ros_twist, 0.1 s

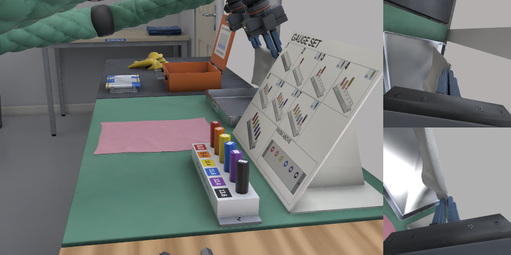R 1049 138 193, 43 3 -90, 90 6 44, 7. L 1036 328 194, 44 2 -90, 90 6 44, 2. Base. Camera 692 -1043 362, 9 95 -31, 100 -10 0

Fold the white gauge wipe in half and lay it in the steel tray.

right_twist: {linear: {x: 0.141, y: -0.022, z: -0.054}, angular: {x: 0.02, y: -0.19, z: 0.01}}
right_gripper: {position: 0.005}
left_twist: {linear: {x: 0.137, y: -0.027, z: -0.056}, angular: {x: 0.02, y: -0.20, z: 0.04}}
left_gripper: {position: 0.001}
cmd_vel: {linear: {x: 0.000, y: 0.000}, angular: {z: 0.00}}
